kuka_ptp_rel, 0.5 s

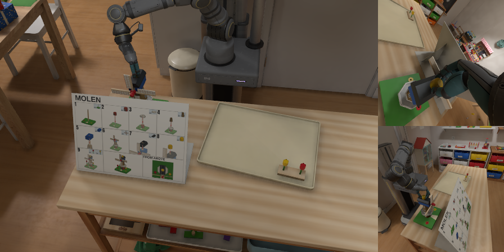R joints 17 29 -49 82 59 85 -100, 410 -289 234, 0 0 -100, 89 46 0, 19, tips 13 23 104, 20 55 106, 5 55 105. Torso joints 497. Base. Camera 1363 127 1055, -65 -15 -75, -17 98 -5

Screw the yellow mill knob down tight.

PTP_REL {A1 -46.61, A2 -12.46, A3 -30.95, A4 19.86, A5 -29.65, A6 -40.18, A7 69.39}
GRIP(3.7)
SET_thumb({thumb_x 0.0, thumb_y 4.3, thumb_z -1.6})
SET_index({index_x 0.0, index_y -1.1, index_z -0.7})
SET_middle({middle_x 0.3, middle_y -0.7, middle_z -1.4})
